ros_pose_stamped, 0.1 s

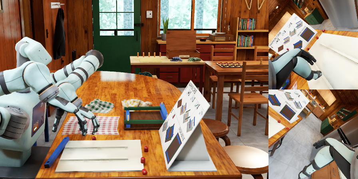R 360 -442 1243, 0 0 -100, 98 -17 0, 81, tips 13 -10 103, 18 89 104, 3 90 105. L 355 -75 1096, 1 0 -100, -100 8 -1, 31, tips 13 -18 104, 18 -61 105, 3 -61 106. Base. Camera 591 -1437 1626, -3 97 -24, 100 3 0
right_pose: {position: {x: 0.3596, y: -0.4415, z: 1.2429}, orientation: {x: 0.766, y: 0.642, z: 0.002, w: 0.001}}
right_gripper: {position: 0.0806}
right_thumb: {thumb_x: 0.0126, thumb_y: -0.0103, thumb_z: 0.1033}
right_index: {index_x: 0.0178, index_y: 0.0890, index_z: 0.1043}
right_middle: {middle_x: 0.0034, middle_y: 0.0896, middle_z: 0.1053}
left_pose: {position: {x: 0.3550, y: -0.0748, z: 1.0956}, orientation: {x: -0.679, y: 0.734, z: -0.003, w: 0.005}}
left_gripper: {position: 0.0306}
left_thumb: {thumb_x: 0.0129, thumb_y: -0.0177, thumb_z: 0.1042}
left_index: {index_x: 0.0177, index_y: -0.0608, index_z: 0.1054}
left_middle: {middle_x: 0.0031, middle_y: -0.0611, middle_z: 0.1055}
base: {forward: 0.0000, left: 0.0000, turn_left: 0.000}

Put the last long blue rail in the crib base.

right_pose: {position: {x: 0.3599, y: -0.4413, z: 1.2427}, orientation: {x: 0.766, y: 0.643, z: 0.002, w: 0.001}}
left_pose: {position: {x: 0.3467, y: -0.0896, z: 1.0822}, orientation: {x: -0.678, y: 0.735, z: -0.004, w: 0.003}}
left_gripper: {position: 0.0309}
left_thumb: {thumb_x: 0.0130, thumb_y: -0.0174, thumb_z: 0.1042}
left_index: {index_x: 0.0176, index_y: -0.0608, index_z: 0.1054}
left_middle: {middle_x: 0.0031, middle_y: -0.0616, middle_z: 0.1055}
